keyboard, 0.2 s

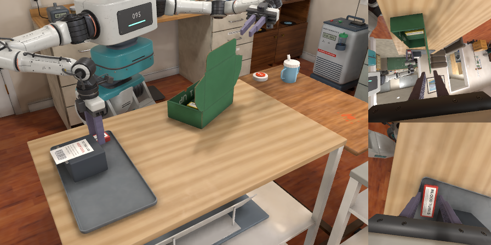R -319 668 958, 0 100 0, 62 0 -78, 57. L 244 403 1296, -56 28 -78, 82 3 -57, 26. Base. Camera 695, -1 54 84, 100 1 0

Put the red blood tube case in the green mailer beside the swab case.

R> x15
